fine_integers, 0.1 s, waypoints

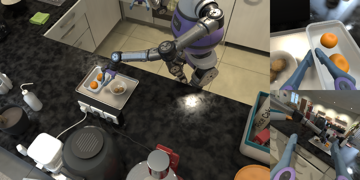R 394 -107 292, 37 92 -7, 92 -36 12, 100. L 772 224 40, 65 25 -72, 60 -75 27, 2. Camera 735 1185 1232, -10 -57 -81, -95 30 -10
39363,-10722,29249,-15084,-11499,-15213,10000,77236,22385,3973,26887,11002,11715,206

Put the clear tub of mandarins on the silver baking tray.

39359,-10718,29247,-15083,-11497,-15212,10000,77180,22417,3963,26891,11005,11747,1806
